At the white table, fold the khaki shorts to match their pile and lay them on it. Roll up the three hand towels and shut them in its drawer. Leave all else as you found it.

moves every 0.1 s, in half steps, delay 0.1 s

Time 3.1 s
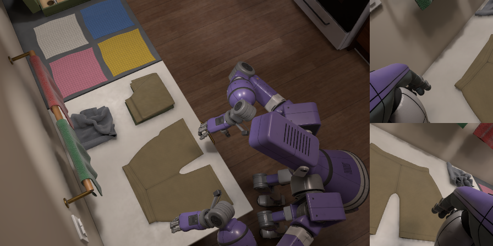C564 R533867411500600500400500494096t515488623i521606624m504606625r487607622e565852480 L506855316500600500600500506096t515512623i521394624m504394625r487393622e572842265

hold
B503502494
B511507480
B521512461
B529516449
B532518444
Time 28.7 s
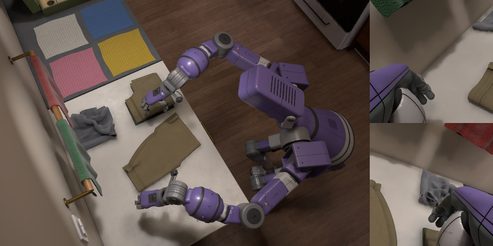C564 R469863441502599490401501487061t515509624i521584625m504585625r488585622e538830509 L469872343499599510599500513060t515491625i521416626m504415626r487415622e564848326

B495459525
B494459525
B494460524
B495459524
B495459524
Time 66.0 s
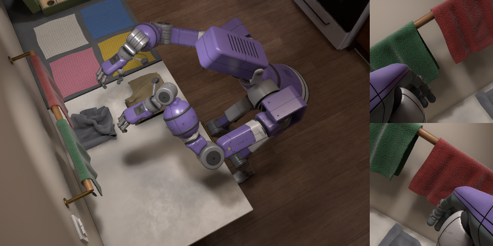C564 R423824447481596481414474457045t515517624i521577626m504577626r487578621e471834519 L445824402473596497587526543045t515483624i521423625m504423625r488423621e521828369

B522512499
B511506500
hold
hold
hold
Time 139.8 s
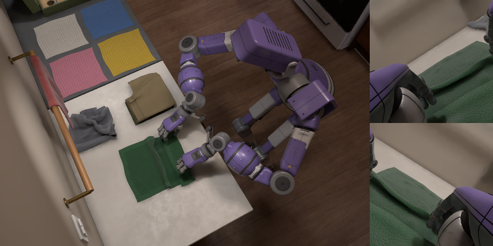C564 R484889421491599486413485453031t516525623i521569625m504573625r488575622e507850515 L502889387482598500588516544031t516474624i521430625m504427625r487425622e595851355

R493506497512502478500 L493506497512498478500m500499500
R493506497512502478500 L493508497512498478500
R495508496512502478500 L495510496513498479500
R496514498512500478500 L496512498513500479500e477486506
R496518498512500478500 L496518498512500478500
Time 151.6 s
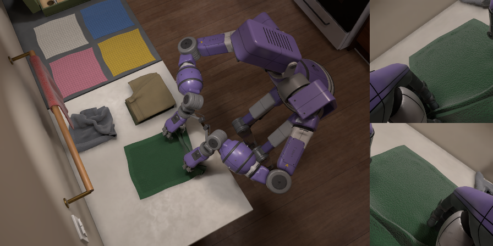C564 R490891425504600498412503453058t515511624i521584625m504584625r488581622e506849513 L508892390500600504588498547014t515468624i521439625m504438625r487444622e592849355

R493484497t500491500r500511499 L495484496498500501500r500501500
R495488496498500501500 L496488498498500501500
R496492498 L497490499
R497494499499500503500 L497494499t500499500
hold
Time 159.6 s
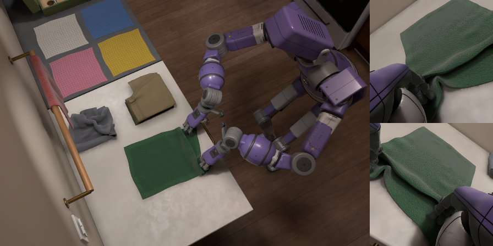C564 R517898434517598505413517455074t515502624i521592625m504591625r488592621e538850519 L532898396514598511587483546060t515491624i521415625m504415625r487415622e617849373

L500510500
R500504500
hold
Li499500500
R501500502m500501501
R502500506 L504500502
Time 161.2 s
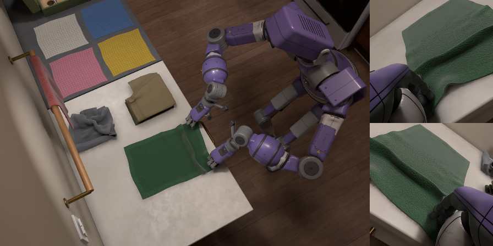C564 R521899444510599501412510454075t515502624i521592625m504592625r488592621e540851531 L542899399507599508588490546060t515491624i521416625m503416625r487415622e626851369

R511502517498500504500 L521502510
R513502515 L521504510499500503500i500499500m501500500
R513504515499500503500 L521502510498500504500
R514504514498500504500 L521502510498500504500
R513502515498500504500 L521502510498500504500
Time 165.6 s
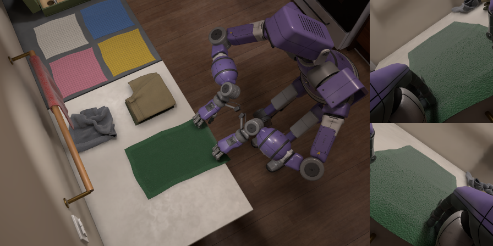C564 R525902443487599489413483454040t515519624i521574625m504575626r488575621e544857535 L544902408483599496588517545041t515481624i521426625m504424625r487425622e631858371

Lm500502500
Rm500498499 L503500501500500500500m500502500
L500500500m500502500
Li499500500m500502501
hold
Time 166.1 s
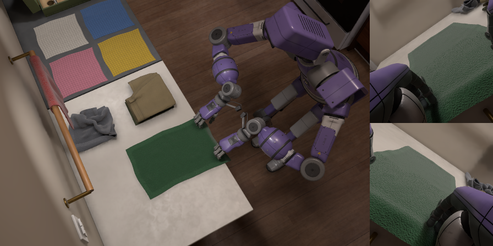C564 R526902443486598488413483454040t515519624i521574625m504574625r488575621e544858536 L544902409483598495587517545040t515481624i522426625m504426625r487425622e631858371

hold
R500500500499500503500 L500502500498500504500
R503500501498500508500 L503500501496500508500m500501500
R505498504494500513500m499500500 L504498502493500512500e509504499
R507496503490500517500 L505498504492500517500m500500499
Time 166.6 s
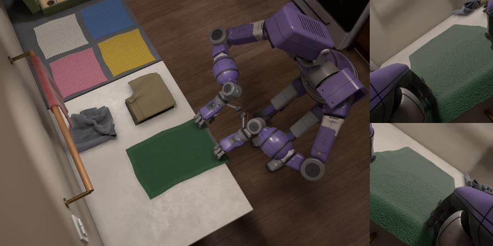C564 R526902443482598488414479454040t515519624i521574625m504574625r488575621e545859536 L545901408479598493587522545040t515481624i521425625m504427626r487425622e632859371

R505498504487500521500 L505498504490500521500
R505498504487500523500m500501500e512514511 L506498501487500523500m500499499
R505500504488500525500 L506500501487500523500m500499500
R506502501488500525500 L504502502488500525500
R506504501487500523500 L504504502488500525500e514516507
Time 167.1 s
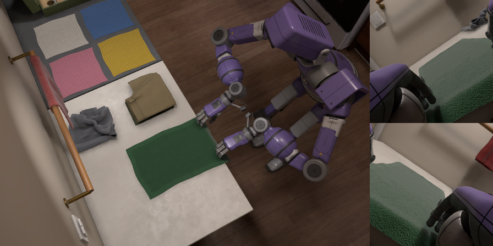C564 R527901444463590477420457458040t515519624i521574625m504574625r488575621e548863540 L545901409460590483580543542040t515481624i521425625m504426625r487425622e637864372

R503504501487500523500 L504504502487500523500
R501504502487500523500 L501504502487500523500
R503506501487500523500e514516503 L501506502488500525500
R504508502488500525500 L503508501488500525500
R503508501488500525500 L503508501487500523500
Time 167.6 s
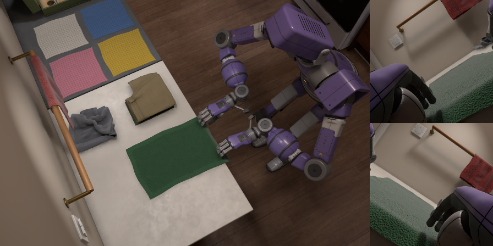C564 R527901443444576467432435465040t515519624i521574625m504575625r488575621e552868541 L545901409441576473567565535040t515481624i521425625m504426625r487425622e641869375

R501510502487500523500 L501510502487498523500
R501510502487500523500 L501510502487500523500e500518514
R501510502488500522500 L501510502490500521500e498512511
R503508501491500518500 L500508500491500518500
R502508499493500512500 L500506500493500514500
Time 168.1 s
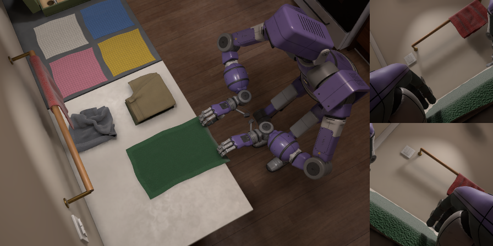C564 R527903444430559459448419473040t515519624i521574625m504575625r488575621e557873540 L545903409427559466552581527040t515481624i521425625m504426625r487425622e642873379

R500506500494500509500 L501506502495500511500
hold
R500502500499500503500
L500500500
hold
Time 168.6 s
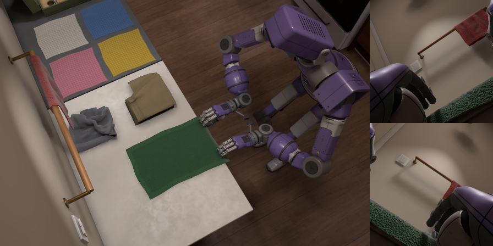C564 R527904443427553457453415475040t515519624i521574625m504575625r488575621e557874540 L545904409423553464547585525040t515481624i521425625m504426625r487425622e642874380

hold
R500502500 L500504500
R500506500 L499508498
R497508499 L496508498
R493508497 L495506496
R489504495 L491504494
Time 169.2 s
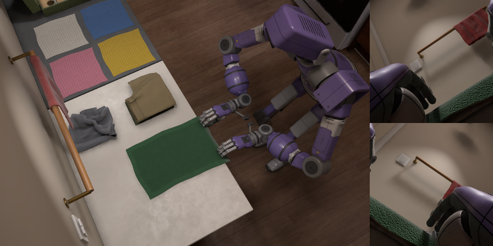C564 R527905443427553457453415475040t515519624i521574625m504575625r488575621e558875539 L544905409423553464547585525040t515481624i521425625m504426625r487425622e641875380

R486500493e492494491 L487502494
R486500493 L486500493
R489500495 L488498493
R495496496 L495496496
R499492498 L499492498
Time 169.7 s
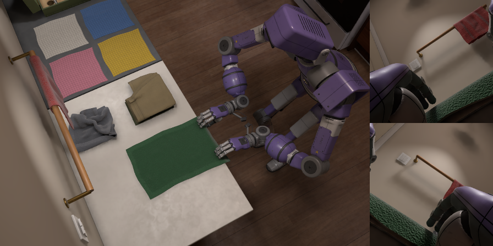C564 R523905442427553457453415475040t515519624i521574625m504575625r488575621e556874538 L541905407423553464547585525040t515481624i521425625m504426625r487425622e640874380

R500488500 L500488500
R500488500 L500488500
R498490501 L500490500
R498492501 L500492500
hold
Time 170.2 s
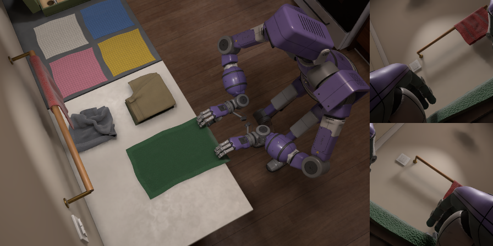C564 R523902442427553457453415475040t515519624i521574625m504575625r488575621e556873538 L541902407423553464547585525040t515481624i521425625m504426625r487425622e640873379

hold
hold
R503500501t500502500i500499500m500498500r500498500 L501500502t500499500i500502500m500502500r500503500
R504500502502500499500t500505500i500496500m500496500r500495500 L504500502t500496500i500505500m500505500r500505500
R504500502m500496500 L504500502r500505500
R504500502t500504500i500496500m500496500r500495500 L504500502501500497500t500496500i500505500m500505500r500505500
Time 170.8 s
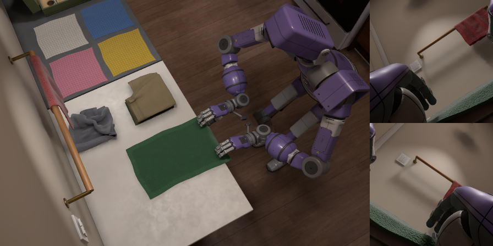C564 R524902442427554458453416475032t515523624i521571625m504571625r488570621e556873539 L542902407423553464547585525032t515478624i521430625m504430625r487430622e641874379

R506500501t500504500i500496500m500496500r500496500 L504500502t500497500i500505500m500505500r500505500
R504500502501500497500i500496500m500496500r500496500 L504500502t500497500i500505500m500505500r500505500
R504500502t499504500i500496500m500496500r500496500 L504500502t500497500i500505500m500505500r500505500
R504500502t499504500i500496500m500496500r500496500 L504500502502500499500t500496500i500505500m500505500r500505500
R507500503t500504500i500496500m500496500r500496500 L506500501i500505500m500505500r500505500
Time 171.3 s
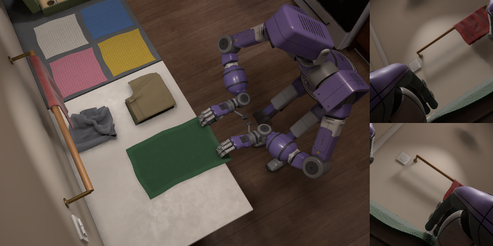C564 R525902443428555458452416475022t515528624i521565625m504565625r488565621e556873539 L543902408424555464548584525021t515474624i521437625m504437625r487437622e641874379

R505500504502500499500t500504500i500496500m500496500r500496500 L506500501t500496500i500505500m500505500r500506500
R504500502t500504500i500496500m500496500r500496500 L504500502t499496500i500505500m500505500r500506500
R503498501t500504500i500496500m500496500r500496500 L504500502501500497500t499496500i500505500m500505500r500506500
R504500502499500498500t500504500i500496500m500496500r500496500 L504500502t500496500i500505500m500505500r500506500
R504500502t500504500i500496500m500496500r500496500 L504500502t500496500i500506500m500505500r500506500
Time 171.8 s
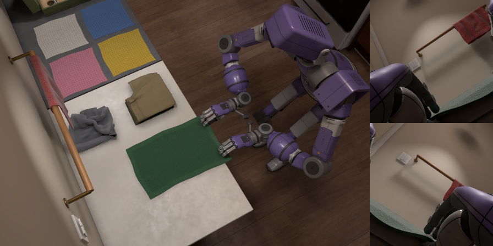C564 R526902443428555458451417474010t515534624i521559625m504559625r488559621e556873540 L544902408425556465549583526008t515468624i521444626m504445626r487446622e642873379

Rt500505500i500496500m500496500r500495500 Lt500496500i500506500m500505500r500506500
Rt500505500i500495500m500495500r500495500 Lt500495500i500506499m500506500r500505500
Rt500505500i500495500m500495500r500495500 Lt500495500i500507498m500506499
Rt500505500i500495500m500495500r500495500 Lt500493500
Rt500507500i500494500m500494500r500495500 Lt501490498i500506498m500505498
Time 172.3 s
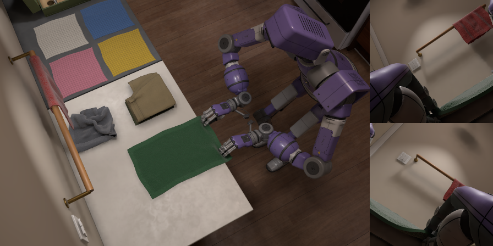C564 R527902443428556458451417474001t515538625i521554626m503554626r488551622e557873540 L545902409425556465549583526002t515466626i521449626m504449627r487453622e642874379

Rt500508499i500493498m501494499r500496500 L500500500t503473490i498516494m501510495
Rt500512496i499492497m501496498 Lt505460479i497525488m502515492
Rt502530488i498483493m501491495 Lt506456475i496527486m502516491
Rt505544477i497476488m501487492 Li495526486
Rt506548473i497474486m501486492
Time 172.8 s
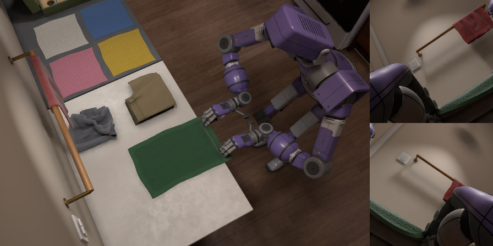C564 R527902443428556458451417474000t516539626i522551626m505551626r488547622e557873540 L545902409425556465549583526000t515463625i521450625m504450627r487453622e642874379

hold
Rt505546474
hold
R500498500502500496500i497473486 L500498500501500497500
R500496500504500492500 L499496498504500492500e494490492
R497492499507502488500 L499492498507500488500
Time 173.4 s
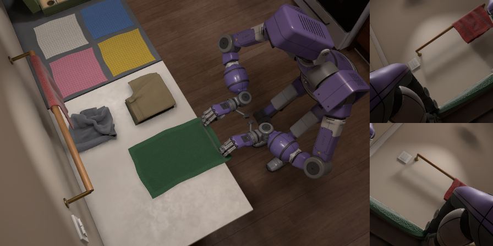C564 R527902443430558459448419473000t516540626i521552626m505552626r488547622e556873541 L545902409426558465551581527000t516463625i522450625m504450627r487453622e642873378

R496488498509502484500e484482501 L496488498510500483500
R494486499513500479500 L496486498513500479500
R494486499513500477500 L496484498512500478500
R495484496512500475500 L493484497512500475500
R495486496512500475500 L493486497512500475500
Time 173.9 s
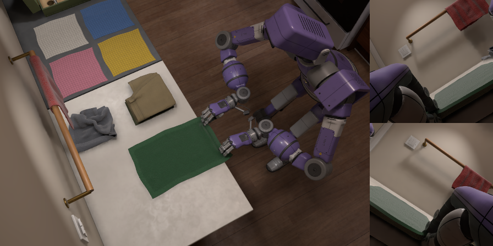C564 R526899443442574466434433466000t516540626i522552626m505552626r488547622e552868541 L544899408439574472566567535000t516463625i522450626m504451627r487453622e640868375

R493488497513500477500 L495488496512500475500
R493490497513500477500 L495490496513500477500e481476486
R493492497512500475500e477474491 L493492497513500477500
R493490497512500475500 L492490496512500475500
R492490496513500477500 L492490496512500475500
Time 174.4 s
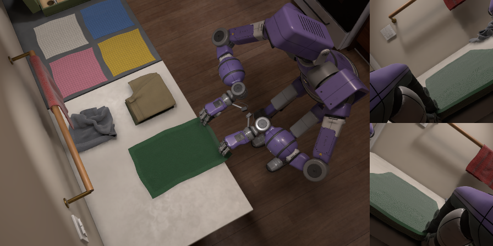C564 R525897443461589476421454459000t516540626i522552626m505552626r488547622e547862539 L543897408457589482579546541000t516463625i522450626m504451626r487453622e636862372

R491492494513500477500 L492492496512500475500
R491494494512500475500 L491494494513500477500
R491494497514500474500 L489494495515500476500
R489492495514500474500 L489494495514500474500
R489494495513500477500 L489494495512500475500
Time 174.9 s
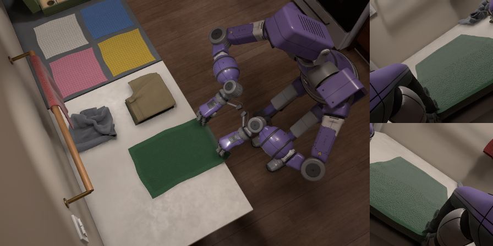C564 R523895442483598487413479455000t516541626i522552626m505551626r488547622e543856535 L541895407479598493587522545000t516462625i522450626m504451626r487453622e630857370

R489496495513500477500e485476481 L491496494513500477500e474476498
R489496495512500475500e486476478 L489498495513500477500
R489498495512500475500e488480479 L489496495512500475500
R489500495513500477500 L489498495512500475500
R489500495513500477500 L488500493512500475500
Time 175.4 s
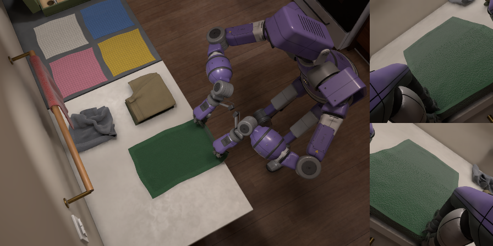C564 R521895441505600499411504454000t516541626i522552626m505552626r488547622e539851529 L539895406502600505589496546000t516463625i522450626m504451626r487453622e623852371

R488500493512500475500 L490502492512500475500
R488502493512500475500 L489500495513500477500
R488502493513500477500 L489502495513500477500
R489504495513500477500 L488502493513500477500
R489504495513500477500 L488504493513500477500
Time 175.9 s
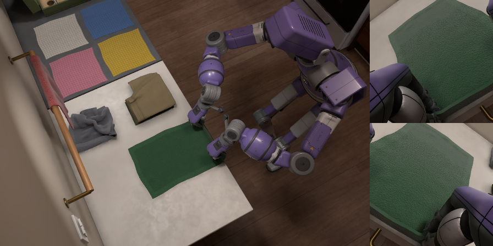C564 R519895440528596511415529456000t516541626i522553626m505552626r488547622e538848520 L537895405524596517585471544000t516463625i522450626m504451626r487453622e615849374

R488502493513500477500 L488506493512500475500
R488504493513500477500 L488506493512500475500
R488506493512500475500 L488506493512500475500
R489508495513500477500 L488506493512500478500
R489508495512500478500 L489506495510500479500
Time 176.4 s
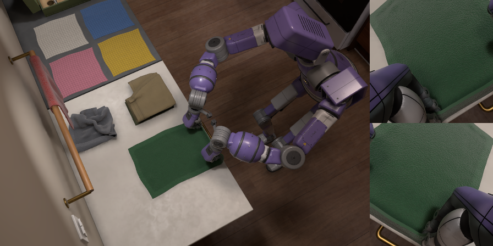C564 R517896438549585522425553461000t516541626i522553626m505552626r488547622e538846509 L535896404545585528575447539000t516462625i522450626m504452626r487453622e605846381

R489506495509500482500 L492506496509500482500
R492504496507500486500 L493504497507500486500
R496504498506500491500 L495504496505500489500
R497502499504500495500
hold
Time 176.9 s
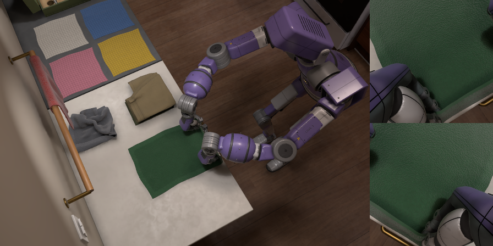C564 R516897438559576527432564465000t516541626i522553626m505552626r488547622e539844500 L534897403555577533568436535000t516462625i522450626m504452626r487453622e599845387

L500500500500500500500
hold
R500500500
R499500498 L499500498
R496502498 L495500496
R492502496 L492502496
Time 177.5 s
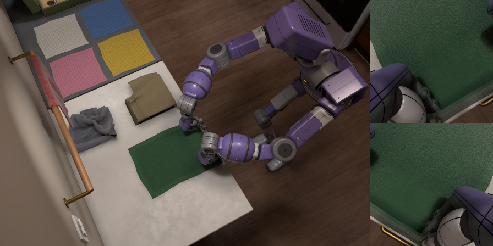C564 R516897438559576527432564465000t516541626i522553626m505552626r488547622e539844500 L534897403555577533568436535000t516462625i522450626m504452626r487453622e598844387

R491502497 L492502496
R492502496 L493502497
R496502498
L499500498
hold
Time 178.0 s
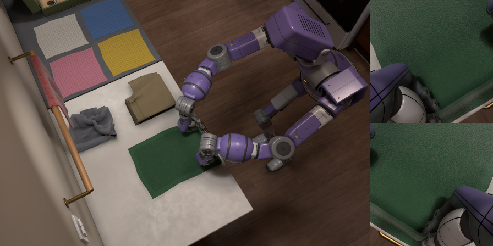C564 R514898437559576527432564465000t516541626i522553626m505552626r488547622e540843498 L532898402555577533568436535000t516462625i522450626m504452626r487453622e597844388

hold
R497500499493500512500 L499500498493500512500t505459477
R497498499488500525500t503532483i498482491m499493495r499506501e488506551 L496500498487500523500t504469485i497517492m500506495r499494500
R498498501486500529500t500505496i499502498m499509499r499518502 L497498499486500529500t501494496i499496499m500487500r499486501e538508463
R497498499484500530500t499482499i500519499m499521500r500525500 L497498499486500529500t500515500i500480501m500480500r499477501
R496498498485500527500t500476499i501520499r500518499 L499498498486500529500t500520500i499477499m501476500r500478500
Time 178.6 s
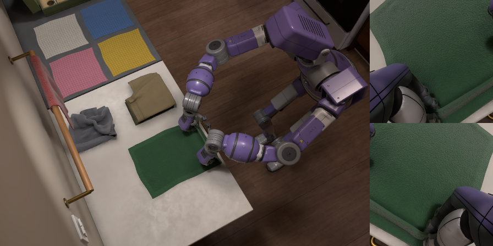C564 R512898436539590517420543458014t515535624i521563626m504565625r487567623e538845509 L531898401537590523580457542014t515467624i522439626m504437626r486435623e605846381

R496498498485500527500t501474500i500519499m500517500r501509498 L497498499486500529500t500522501i499479499m501483499r501487499
R499496498485500527500t500489500i500507500m500506500r501505499 L497496499485500527500t500510500i499491499m500492499r501493499
R499496498485500527500t500498500 L497496499485500527500t500502500i500498500m500498500
R497498499487500523500m500499500 L497498499488500525500
R496500498488500522500i500499500 L496502498490500521500
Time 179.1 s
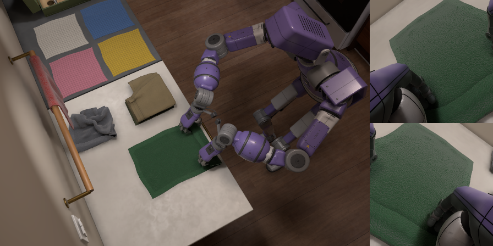C564 R511897435518598505413518454041t515519624i521575625m504575625r488575621e538848519 L529897401514598511587482545041t515481624i521425625m504425625r487425622e613849376

R496502498490500521500 L496502498490500521500
R496502498489500519500 L497502499490500521500
R496502498489500519500 L498500497490500521500
R497502499489500519500 L498500497489500519500e516504492
R497500499490500521500e503506519 L496502498489500519500
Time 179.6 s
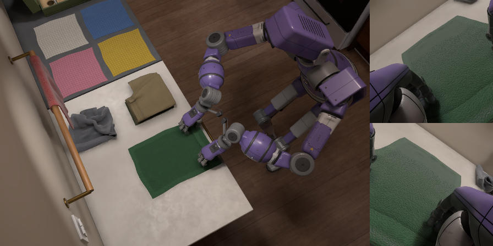C564 R509898434497600494412495454040t515519624i521575625m504574625r488575621e539852524 L527898399493600500589506546040t515481624i521425625m504425625r487425622e618852373

R499500498489500519500 L496500498489500519500
R499500498493500512500 L500500500493500512500
hold
hold
R500500500500500500500
hold
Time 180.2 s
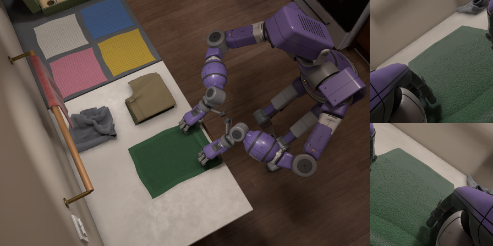C564 R509898434490599490412486454040t515519624i521575625m504574625r488575621e540853526 L527897399486599497588514546040t515481624i521425625m504425625r487425622e621853373

R501496502 L501496502
R504490502 L504490502
R508486504 L508488504
R512488507 L512488507
R516492509499500503500 L517492508499500503500
